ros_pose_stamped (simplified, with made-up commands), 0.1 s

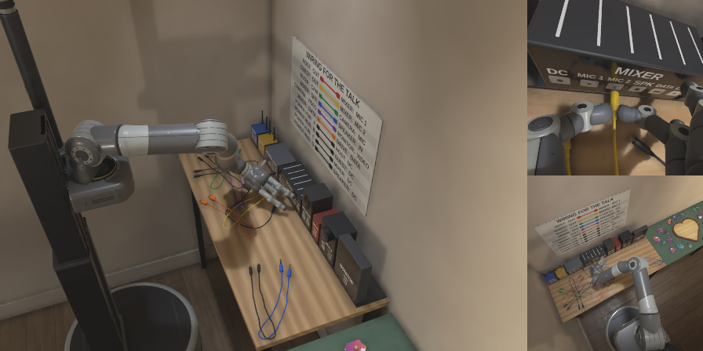R 731 40 43, 72 -22 -66, -5 -96 27, 4, tips 0 -15 158, 30 95 176, 0 12 161, -30 94 176. Base. Camera 155 -1349 1382, 26 72 -64, 94 -35 -1
pose: {position: {x: 0.7310, y: 0.0404, z: 0.0426}, orientation: {x: 0.911, y: 0.031, z: 0.389, w: 0.137}}
gripper: {position: 0.0039}
thumb: {thumb_x: 0.0000, thumb_y: -0.0151, thumb_z: 0.1584}
index: {index_x: 0.0303, index_y: 0.0948, index_z: 0.1763}
middle: {middle_x: 0.0000, middle_y: 0.0121, middle_z: 0.1605}
ring: {ring_x: -0.0303, ring_y: 0.0942, ring_z: 0.1762}
base: {forward: 0.0000, left: 0.0000, turn_left: 0.000}

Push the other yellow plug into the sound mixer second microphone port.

pose: {position: {x: 0.7376, y: 0.0390, z: 0.0444}, orientation: {x: 0.910, y: 0.029, z: 0.389, w: 0.137}}
gripper: {position: 0.0000}
thumb: {thumb_x: 0.0000, thumb_y: 0.0019, thumb_z: 0.1464}
index: {index_x: 0.0303, index_y: 0.0941, index_z: 0.1762}
middle: {middle_x: 0.0000, middle_y: -0.0139, middle_z: 0.1435}
ring: {ring_x: -0.0303, ring_y: 0.0945, ring_z: 0.1761}
